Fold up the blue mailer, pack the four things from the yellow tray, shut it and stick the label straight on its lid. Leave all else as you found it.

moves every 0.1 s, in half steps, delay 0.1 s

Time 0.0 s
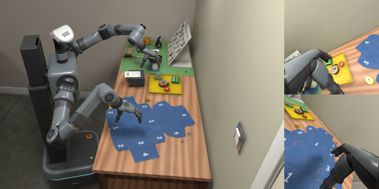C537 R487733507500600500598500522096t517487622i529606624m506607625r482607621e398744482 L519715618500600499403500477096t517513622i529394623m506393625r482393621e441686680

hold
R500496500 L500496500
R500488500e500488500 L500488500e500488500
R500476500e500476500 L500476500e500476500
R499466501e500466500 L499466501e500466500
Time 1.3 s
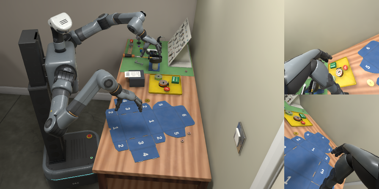C537 R487711507500600500598500522096t517487622i529606624m506607625r482607621e399723482 L519693618500600499403500477096t517513622i529394623m506393625r482393621e441665680

R499462501e500462500 L499462501e501462501
R499460501e499460501 L499460501e501460501
R500458500e500458500 L500458500e500456500
R500456500e500456500 L500456500e499456499
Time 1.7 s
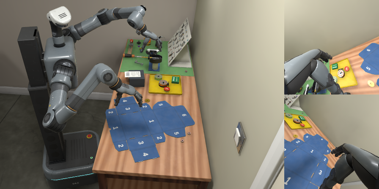C537 R487702507500600500598500522096t517487622i529606624m506607625r482607621e399714482 L519684618500600499403500477096t517513622i529394623m506393625r482393621e441656680

R500456500e500458500 L500458500e500458500
R500458500e500458500 L500458500e500458500
R500460500e500460500 L500460500e500460500
R500462500e499462501 L499462501e500462500
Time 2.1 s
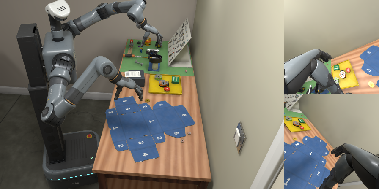C537 R487694507500600500598500522096t517487622i529606624m506607625r482607621e399707482 L519676618500600499403500477096t517513622i529394623m506393625r482393621e441649680

R500468500e496466501 L499470501e500464503
R499480501e493474501 L500480500e501472504
R499492501 L500492500
hold
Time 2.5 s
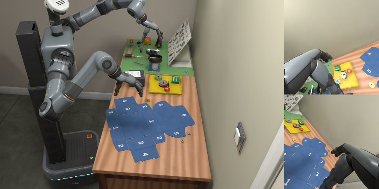C537 R487688507500600500598500522096t517487622i529606624m506607625r482607621e399699482 L519670618500600499403500477096t517513622i529394623m506393625r482393621e441641680

hold
hold
hold
hold
B498500506
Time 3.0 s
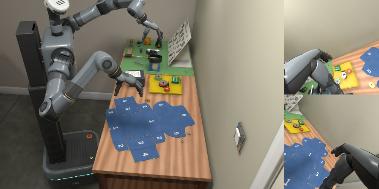C537 R487688507500600500598500522096t517487622i529606624m506607625r482607621e398699482 L519670618500600499403500477096t517513622i529394623m506393625r482393621e441641680

B493500516
B488500528
R497498503 L496496504 B484499539
B481499549
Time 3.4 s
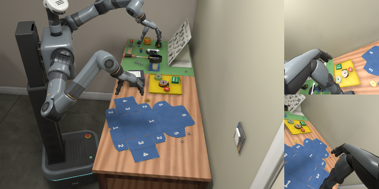C537 R489689511500600500597500526096t517487622i529606623m506607625r482607621e401699482 L516671623500600500404500473096t517513622i529394623m506393625r482393621e435641682

R498498504 B477499556
L499500501 B473498562
L497500500 B471498569
R497498500 B469498574
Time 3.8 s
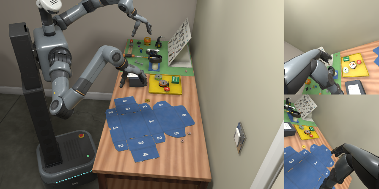C537 R493688530500600500591500542096t517487622i529606624m506607625r482607621e411699487 L501670645500600499410500457096t517513622i529394623m506393625r482393621e411641690

B468498575
B467498577
B467497578
B468497576
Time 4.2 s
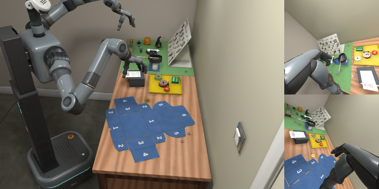C537 R492688556500600500579500562096t517487622i529606624m506607625r482607621e423699495 L474670670500600499422500438096t517513622i529394623m506393625r482393621e376641693

B470498571
B472498565
B474498560
R501500499 B477498553
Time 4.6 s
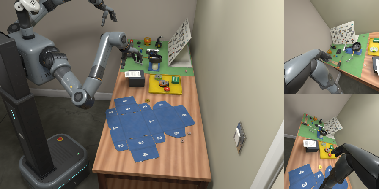C537 R486688580501600500563500578096t517487622i529606623m506607625r482607621e433699505 L443670687501600499438500422096t517513622i529394623m506393625r482393621e343641688

B482499542
R501500499 B486499533
B490499524
L504500499 B494499514
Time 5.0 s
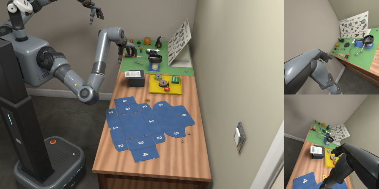C537 R480688594501600500552500586096t517487622i529606623m506607625r482607621e437699513 L422670694501600500449500414096t517513622i529394623m506393625r482393621e323641681

R503500497 L504500499 B496499501
B490499487
R500500497 B478500471
L499496490 B466501453
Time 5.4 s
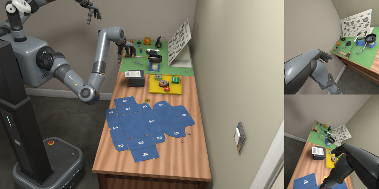C537 R479689592500600500551500586096t517487622i529606623m506607625r482607621e434699507 L420671692500600499450499413096t517513622i529394623m506393625r482393621e321641675

R494496484 B456502438
B449503430
R496498493 L499498493 B445504425
B445504425
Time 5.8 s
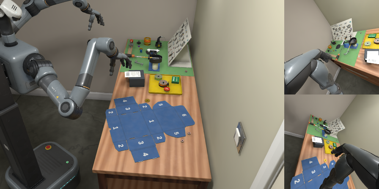C537 R470688554500600500563500577096t517487622i529606623m506607625r482607621e416699480 L427670661500600499438500422096t517513622i529394623m506393625r482393621e327641662

B448504431
B454503440
L498500507 B461503450
R504500507 B472502464
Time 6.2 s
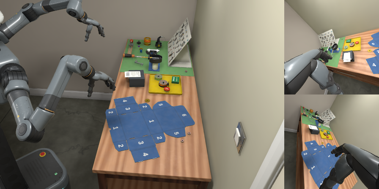C537 R447688502501600500579499561096t517487622i529606623m506607625r482607621e375700440 L430670616500600500422500438096t517513622i529394623m506393625r482393621e334641638

B484501481
R506502510 L506504510 B496501494
L506506513 B504501492
R505500509 B509501479
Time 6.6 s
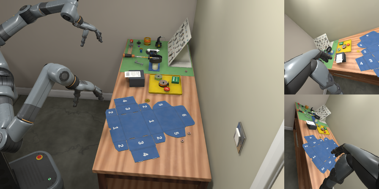C537 R440688490501600501582499557096t517487622i529606623m506607625r482607621e368699435 L429669604500600500418500443096t517513622i529394623m506393625r482393621e334641634

R503500500 B513501463
B517500450
R501502492 L502498490 B520500440
R500502497 B522500432
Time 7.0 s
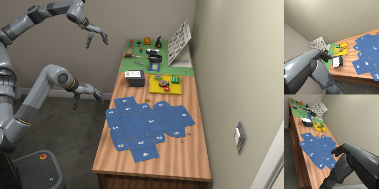C537 R440688481501600500587500549096t517487622i529606623m506607625r482607621e363699432 L440670596500600499413500450096t517513622i529394623m506393625r482393621e347641634

B524499427
B526499422
B527499420
R499500496 L499500496 B527499421
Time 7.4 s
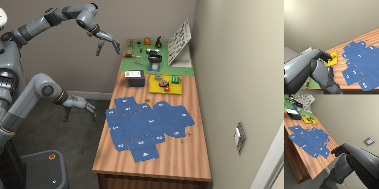C537 R434688454500600500596500527096t517487622i529606623m506607625r482607621e345699424 L461670567500600499404500472096t517513622i529394623m506393625r482393621e383641623

B526499422
B524499427
B521499435
R499498501 B518499445
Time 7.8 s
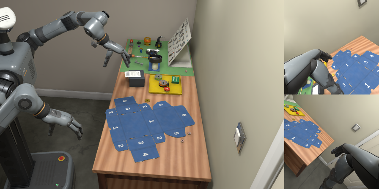C537 R425688434500600500600500508096t517487622i529606623m506607625r482607621e334700422 L472670539500600499400500491096t517513622i529394623m506393625r482393621e403641612

L499498501 B514499457
R500498503 L498498504 B510499469
B506500484
R501498504 L498500507
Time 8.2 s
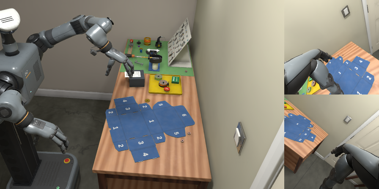C537 R415688420500600500600500494096t517487622i529606623m506607625r482607621e323699421 L477670517500600500400500505096t517513622i529394623m506393625r482393621e419641599

hold
hold
L500498500
hold
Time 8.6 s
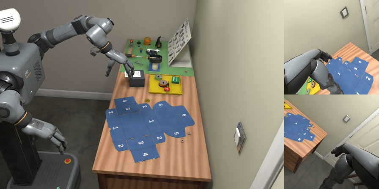C537 R415688421500600500600500494096t517487622i529606623m506607625r482607621e323699421 L477670518500600499400500505096t517513622i529394623m506393625r482393621e419641600

hold
hold
hold
hold
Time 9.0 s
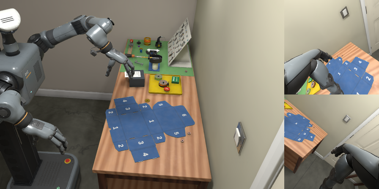C537 R415688421500600500600500494096t517487622i529606623m506607625r482607621e323699421 L477670518500600499400500505096t517513622i529394623m506393625r482393621e419641600

Lr501507501
Lr503532498
Lr505561475
Lr504557450
